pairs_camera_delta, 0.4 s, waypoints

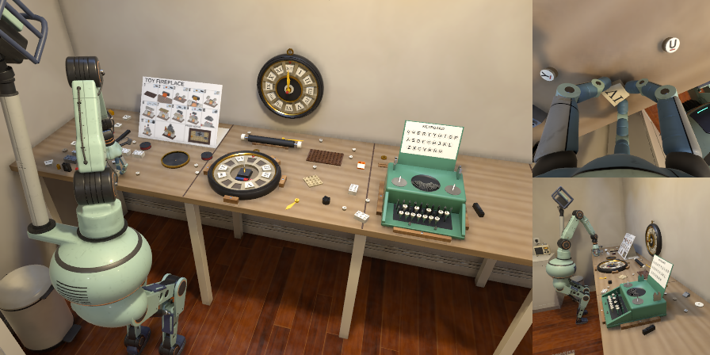R -655 -26 1816, 7 80 59, 22 57 -79, 28, tips 0 -25 146, 13 8 143, -21 15 147. Base. Camera 1858, -2 -80 -60

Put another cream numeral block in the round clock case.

position x=+6 y=-30 z=-24 rotation rx=+0.0 ry=+1.6 rz=+1.2 grip=-15 thumb thumb_x=+0 thumb_y=+7 thumb_z=-2 index index_x=+0 index_y=+0 index_z=+0 middle middle_x=+6 middle_y=-9 middle_z=-4 | base forward=+0 left=+0 turn_left=+0.0
